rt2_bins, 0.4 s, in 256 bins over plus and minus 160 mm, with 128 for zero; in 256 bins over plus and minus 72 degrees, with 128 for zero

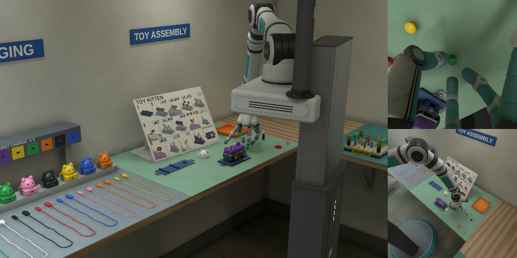R 362 -446 39, 0 0 -100, -92 38 0, 27, tips 0 -22 147, 111 -36 131, 13 17 147, -13 17 146, -109 -35 132. Base. Camera -467 1634 811, 45 -84 -30, -88 -48 0

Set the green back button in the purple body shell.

0 128 128 121 128 128 128 225 128 132 128 128 128 128 126 125 129 130 125 128 126 128 126 128 128 128
